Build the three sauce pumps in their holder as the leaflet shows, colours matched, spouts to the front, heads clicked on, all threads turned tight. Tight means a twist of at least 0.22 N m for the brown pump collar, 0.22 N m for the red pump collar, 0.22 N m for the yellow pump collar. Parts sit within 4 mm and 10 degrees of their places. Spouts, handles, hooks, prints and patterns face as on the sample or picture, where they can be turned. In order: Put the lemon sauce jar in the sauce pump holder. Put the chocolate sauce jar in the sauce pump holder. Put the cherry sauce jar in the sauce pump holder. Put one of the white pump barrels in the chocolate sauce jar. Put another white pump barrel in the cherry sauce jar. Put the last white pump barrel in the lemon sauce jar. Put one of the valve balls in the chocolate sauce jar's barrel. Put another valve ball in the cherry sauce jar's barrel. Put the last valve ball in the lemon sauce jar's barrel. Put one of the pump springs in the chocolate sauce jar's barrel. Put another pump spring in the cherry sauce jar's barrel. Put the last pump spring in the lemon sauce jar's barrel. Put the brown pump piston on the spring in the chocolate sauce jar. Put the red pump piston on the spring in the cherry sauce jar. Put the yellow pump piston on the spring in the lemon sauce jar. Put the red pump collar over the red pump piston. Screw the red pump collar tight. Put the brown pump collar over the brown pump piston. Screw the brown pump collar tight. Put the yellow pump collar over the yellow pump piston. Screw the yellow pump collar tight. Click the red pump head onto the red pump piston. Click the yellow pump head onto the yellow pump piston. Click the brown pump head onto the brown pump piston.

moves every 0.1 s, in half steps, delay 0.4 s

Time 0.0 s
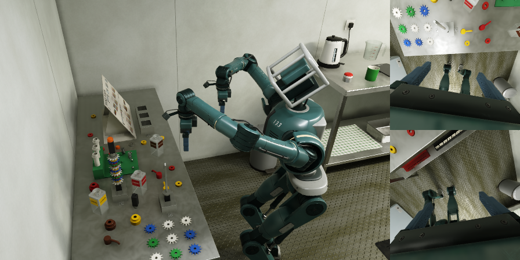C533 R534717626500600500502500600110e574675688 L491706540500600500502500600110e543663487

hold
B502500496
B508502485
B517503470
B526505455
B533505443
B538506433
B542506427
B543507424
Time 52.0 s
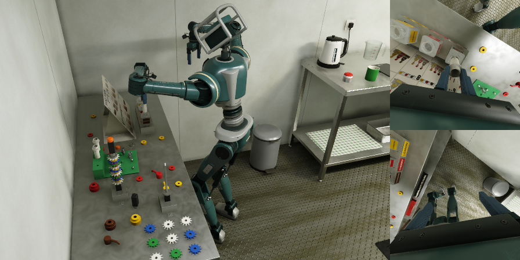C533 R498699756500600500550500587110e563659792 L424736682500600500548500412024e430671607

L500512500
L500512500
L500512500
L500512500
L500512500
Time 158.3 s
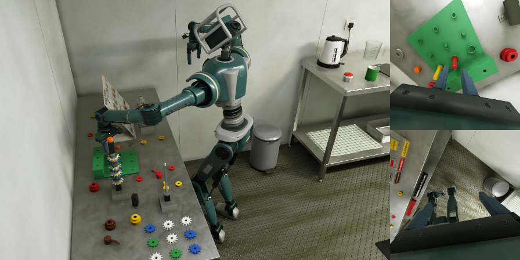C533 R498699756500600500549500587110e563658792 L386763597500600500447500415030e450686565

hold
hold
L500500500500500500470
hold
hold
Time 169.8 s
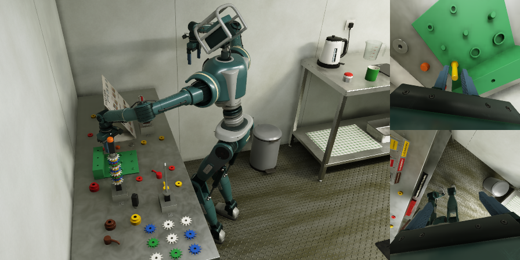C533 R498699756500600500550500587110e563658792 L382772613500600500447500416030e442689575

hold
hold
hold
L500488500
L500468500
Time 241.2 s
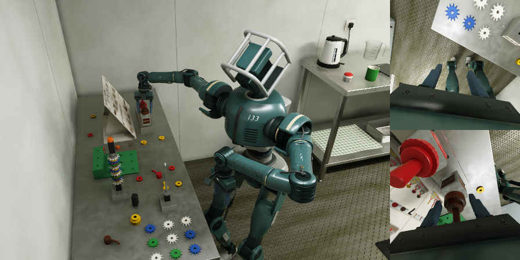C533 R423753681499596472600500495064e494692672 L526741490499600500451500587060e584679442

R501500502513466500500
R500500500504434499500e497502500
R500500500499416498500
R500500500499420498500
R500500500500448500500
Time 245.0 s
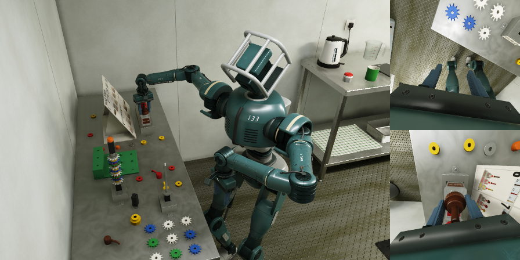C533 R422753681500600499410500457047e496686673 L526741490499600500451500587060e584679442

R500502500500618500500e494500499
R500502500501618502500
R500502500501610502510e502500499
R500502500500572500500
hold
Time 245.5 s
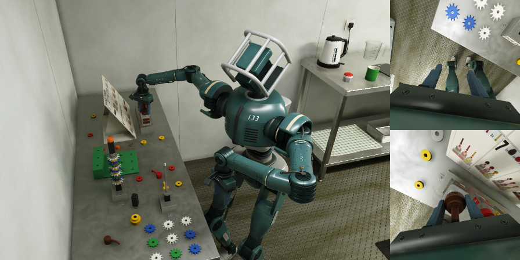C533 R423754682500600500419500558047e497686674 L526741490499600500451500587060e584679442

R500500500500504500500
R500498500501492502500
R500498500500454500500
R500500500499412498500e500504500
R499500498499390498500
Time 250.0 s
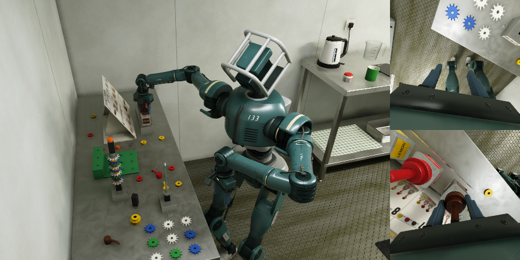C533 R423754682500600500590500456047e496687673 L526741490499600500451500587060e584679442

R498502501503616503500
R498502501503618503500
R500502503501618502500e503500500
R500502503501616502500
R500502503501618502500e503502500
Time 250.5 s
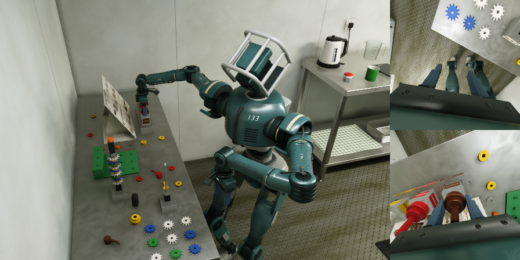C533 R423754681500600500508500400047e496687673 L526741490499600500451500587060e584679442

R500502503503616500500
R500502500503616500500e497500500
R500502500503616500500
R500502500501618502500e500500500
R500502500501618502500
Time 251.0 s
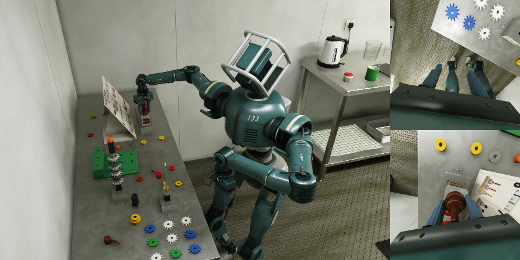C533 R423754682500600499412499452047e496687673 L526741490499600500451500587060e584679442

R498502501501616502500e502498499
R498502501501616502500
R498502501501618502500e497502500
R500502500501608502510
R500502500501570502500
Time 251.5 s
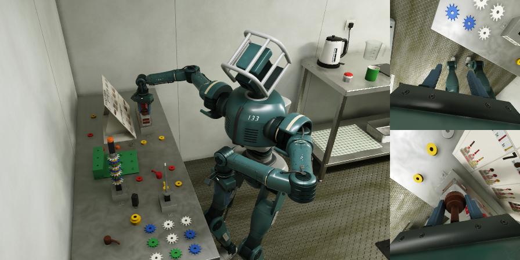C533 R423754682500600500414500551047e496686674 L526741490499600500451500587060e584679442

hold
hold
R500498500500492500500
R500498500502454499500e500504500
R500500500500412497500
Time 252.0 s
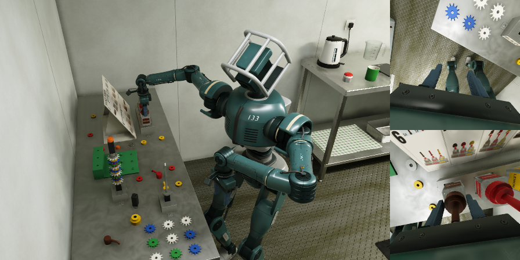C533 R423755682500600500478500597057e496686673 L526741490499600500451500587060e584679442

R500500500499390498500e500504500
R498500501499384498500
R500500500500384500500e498504501
R500500500502384499500
R500500500500384497500e502504499
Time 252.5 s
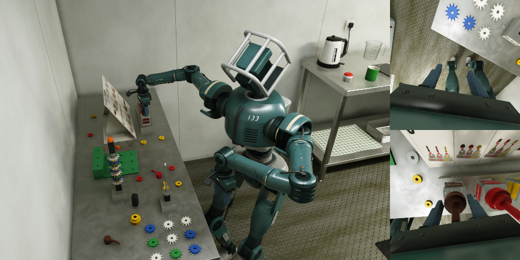C533 R423755682500600500451500587057e496686673 L526741490499600500451500587060e584679442

R500500500500384497500
R500500500499382498500
R500500500499382498500e500504500
R500500500499384498500
R500500500500386500500
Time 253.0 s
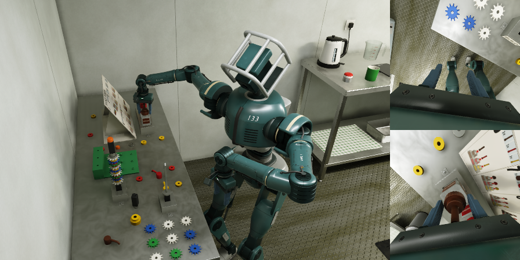C533 R423754682500600500400500492057e496687673 L526741490499600500451500587060e584678442

R500500500502384499500e503502500
R500500500500384497500
R500500500500384497500e497504500
R500500500499384498500
R500500500499382498500e503504500
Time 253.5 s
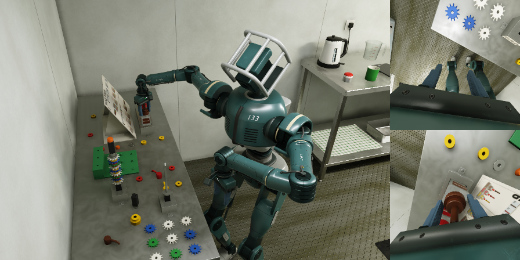C533 R423754682500600500456500410057e496687674 L526741490499600500451500587060e584679442

R500500500499382498500
R500500500500384497500
R500500500500384497500e502502499
R500500500499384498500
R500500500499384498500
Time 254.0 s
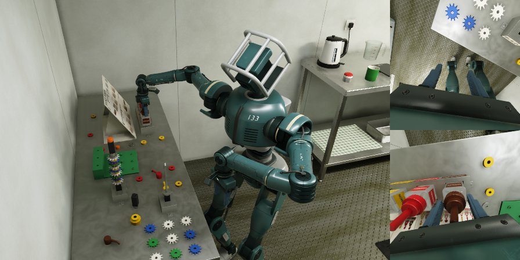C533 R423755682500600500546500411057e496687674 L526741490499600500451500587060e584679442

R501500502500384497500e500502500
R499500498500390500500
R500500500500430500500
R500500500500472500500
hold
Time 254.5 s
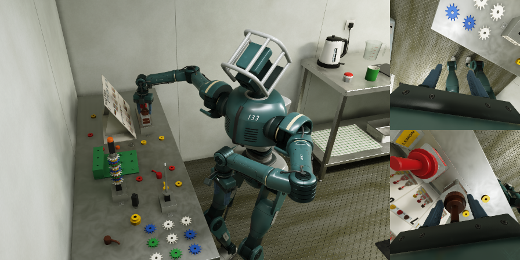C533 R423754682500600500600500505057e496687673 L526741490499600500451500587060e584679442

hold
R500500500500500500483
hold
hold
hold
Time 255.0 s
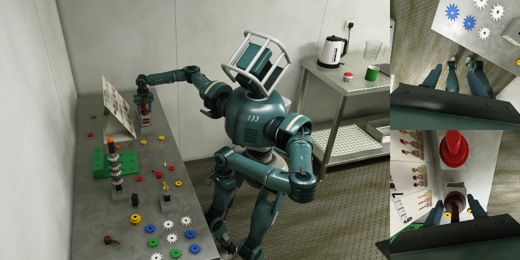C533 R423755682500600500589500545057e497687674 L526741490499600500451500587060e584679442

R500500500500508500500
R500500500500546500500e497504500
R500500500500588500490
R500500500501610502500e497502500
R500500500500614503500
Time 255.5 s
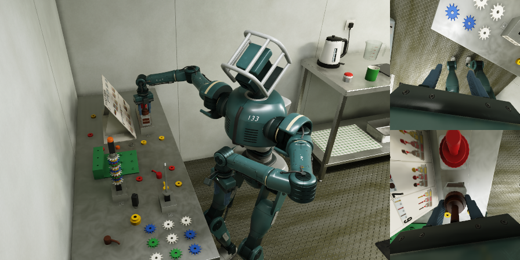C533 R423755682500600500589500545047e497687674 L526741490499600500451500587060e584679442

R500500500500618503500
R498500501500616503500e500502500
R498500501501618502500
R498500501503616503500e500502500
R500500500503618503500
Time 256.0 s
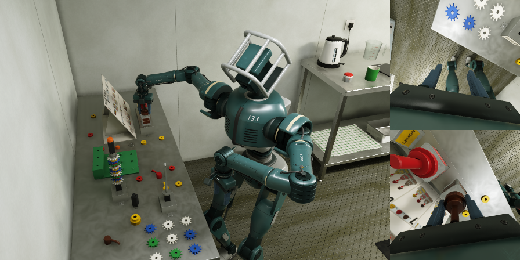C533 R423755682500600500597500475046e496687673 L526741490499600500451500587060e584679442

R500500500503616503500e506500501
R500502500501616502500
R500502503501616502500
R500502503501616502500e500500500
R500502503503616503500
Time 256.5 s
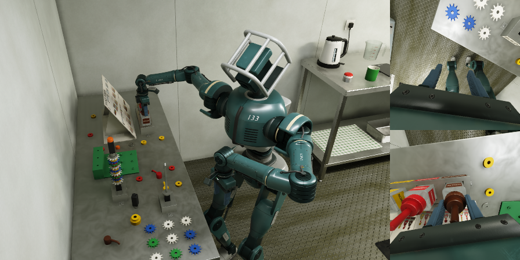C533 R423755681500600500527500404046e496687673 L526741490499600500451500587060e584679442

R501502502503616503500e504502502
R501500502501616502500
R500500500501616502500e500502500
R498500501501616502500
R498500501501616502500
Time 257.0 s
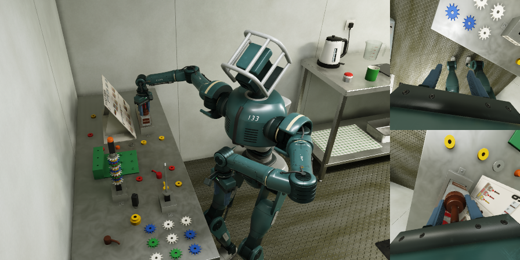C533 R422755681500600499431499428046e496687673 L526741490499600500451500587060e584679442

R498500501501618502500e494500499
R500500500501618502500
R500500500501616502500e497502500
R500500500501616502500
R498500501501608502511e502498499
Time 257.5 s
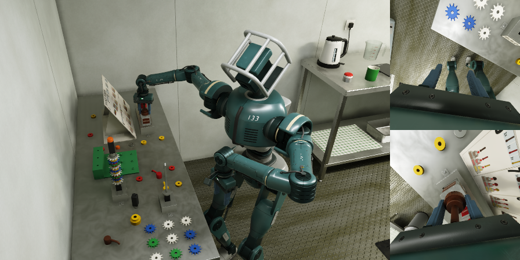C533 R423755682500600500405500532046e496686673 L526741490499600500451500587060e584679442

R498500501501572502500
hold
R502502499
R502500499500492500500
R500500500500454500500
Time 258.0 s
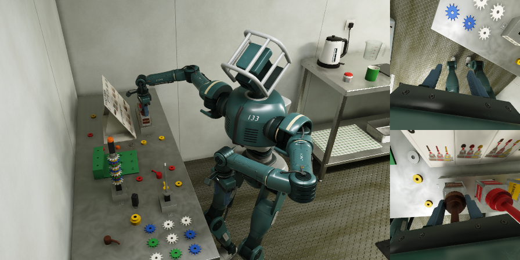C533 R423755682500600500467500595048e496686673 L526741490499600500451500587060e584679442

R500500500500412500500e498504501
R500500500500390497500
R500500500500384497500e497506500
R500500500499384498500
R500500500499384498500
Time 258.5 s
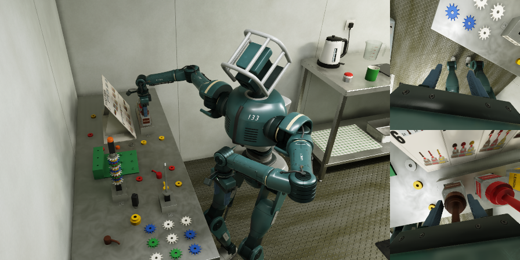C533 R423755682500600500467500595057e496686673 L526741490499600500451500587060e584678442

R500500500500384500500e503502500
R500500500502384499500
R500500500500384497500e500504500
R500500500500384497500
R500500500499382498500e500506500
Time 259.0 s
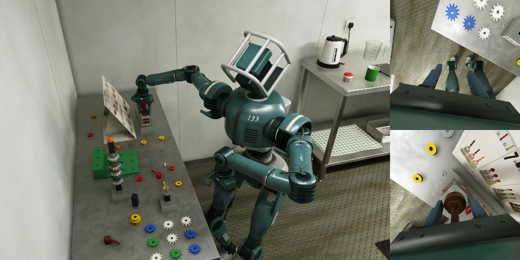C533 R423755682500600500401500512057e496686673 L526741490499600500451500587060e584679442

R500500500499384498500
R500500500499384498500e497502500
R500500500500382497500
R500500500500384500500e501504502
R500500500500382500500
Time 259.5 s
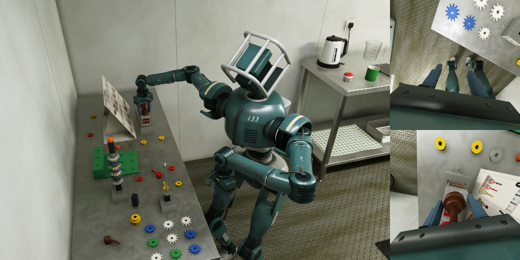C533 R423755682500600500439500421057e496687673 L526741490499600500451500587060e584679442

R500500500499384498500e500504500
R500500500500386497500
R500500500500384497500e500504500 Le502500499
R500500500499384498500
R500500500499384498500
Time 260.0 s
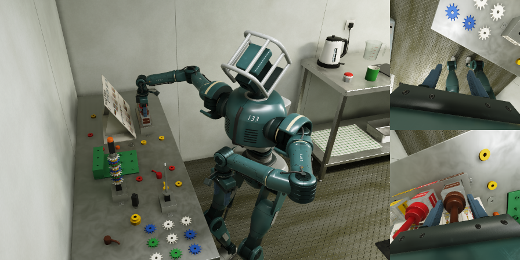C533 R423755682500600500538500407057e496687674 L526741490499600500451500587060e584679442

R500500500500384497500e502502499
R499500498500384497500
R500500500499392498500
R501502502500428500500
hold
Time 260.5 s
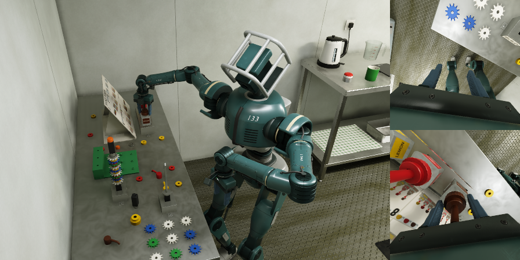C533 R423755682500600500599500486057e496687673 L526741490499600500451500587060e584679442

R500500500500496500500
hold
R500500500500500500483
hold
hold
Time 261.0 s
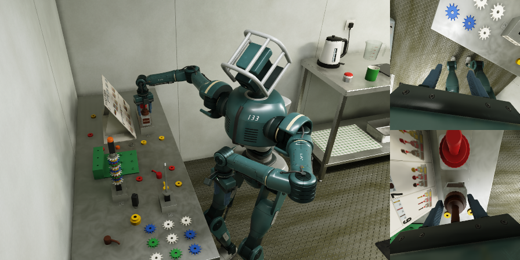C533 R423755682499600500589500546057e496687674 L526741490499600500451500587060e584679442

hold
R500500500500508500500e500508500
R500500500500546500492e500508500
R500500500500588500500
R500500500501610502500
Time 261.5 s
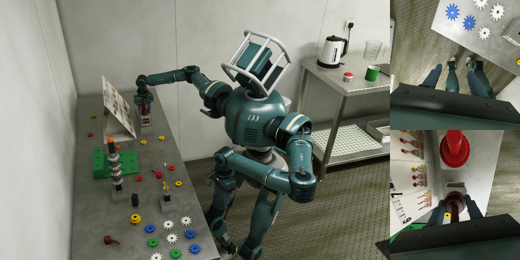C533 R423755682500600500589500546046e496687674 L526741490499600500451500587060e584679442

R500500500501614502500e497500500
R498500501500614503500
R498500501500614503500e500500500
R498500501501616502500
R500500500501614502500e503502500
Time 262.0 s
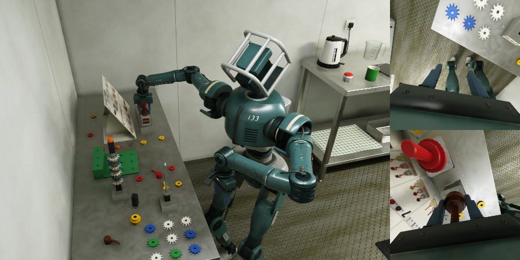C533 R423755682500600500600500496046e496687673 L526741490499600500451500587060e584679442

R500500500503614503500
R500500500503616503500e501502502
R498500501503616503500
R498500501503614503500e500500500
R500500503503614503500
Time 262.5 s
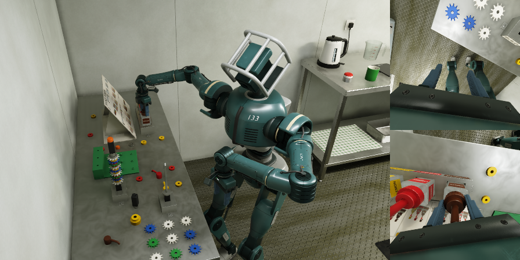C533 R423755682501600500540499409046e496687673 L526741490499600500451500587060e584679442

R500500503503616503500e506502501
R500502503501616502500
R500502503501616502500
R501500502503614500500e497498500
R501500502503614500500
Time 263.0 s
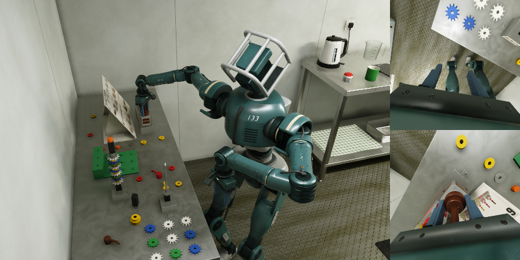C533 R422755681500600500451500413046e496687673 L526741490499600500451500587060e584679442

R501500502503614500500e500502500
R500502503501608502500
R498502501501584502500
R500500500503560500500
R500500500503546500500
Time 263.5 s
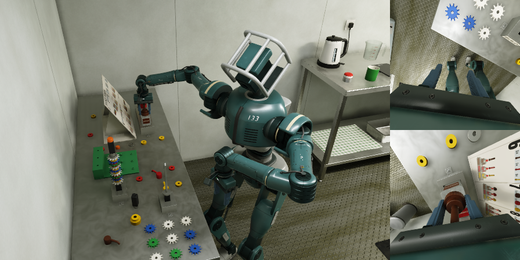C533 R423755681500600499400500497046e496687673 L526741490499600500451500587060e584679442

R500500500503542500500e500504500
R500500503501540502500
R500500503500540500500
R500500500500494500500
hold
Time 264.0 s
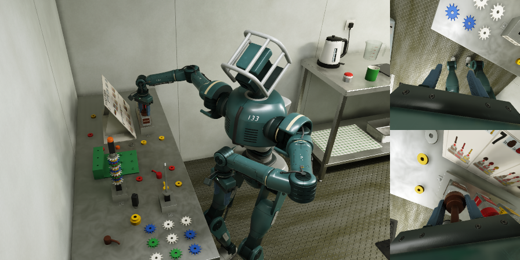C533 R423755681500600500421500562046e496686673 L526741490499600500451500587060e584679442

R499500498500486500500
hold
hold
R499500498500506500500
R499500498501516502500
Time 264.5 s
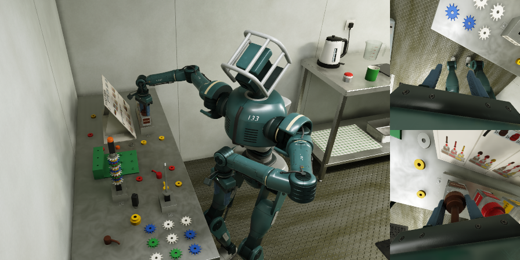C533 R423756682500600500429500570046e496686673 L526741490499600500451500587060e584679442

R499498498501514502500
hold
hold
hold
R499500498500506500500
hold
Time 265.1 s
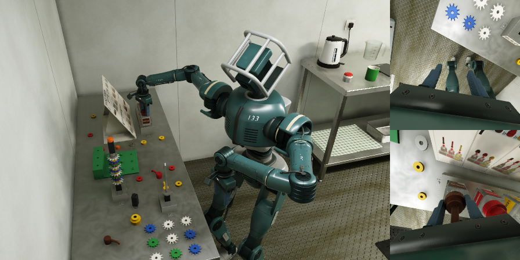C533 R423756682500600500434500575046e496686673 L526741490499600500451500587060e584679442

R499500498500508500500
hold
hold
R499500498498506501514
hold
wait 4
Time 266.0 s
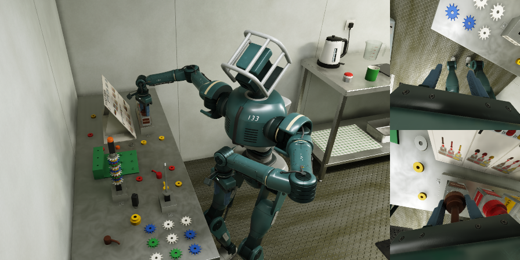C533 R423756682500600500434500575046e496686673 L526741490499600500451500587060e584679442

R501496502e506506501
R501476502e510502502
R500452500e505490503
R499420498502500499500e508486504
R501402494
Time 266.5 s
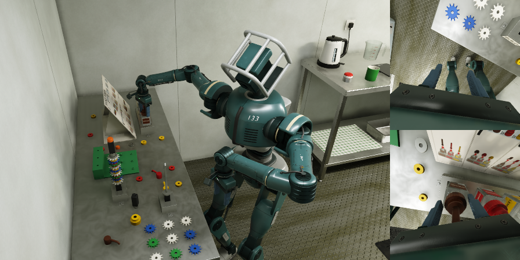C533 R422756681500600500436500577060e496686673 L526741490499600500451500587060e584679442

R504410479500496500500
R509438457500488500504
R515466426500480500500
R520488401502474499500e517500505
R523500386502468499500e507506502
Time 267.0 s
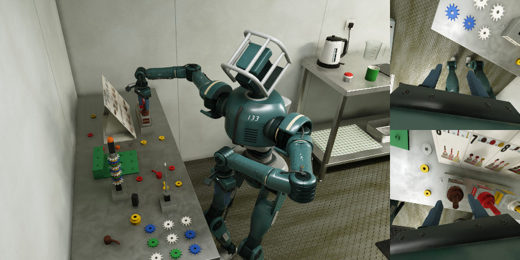C533 R423740681500600500436500577060e497684674 L526741490499600500451500587060e584679442

R522504387499464498500e500504500
R521506386499460498500e486500496
R519506387500460497500e477500493
R519508390500460497500e470504491
R517508391500460497500e462502487
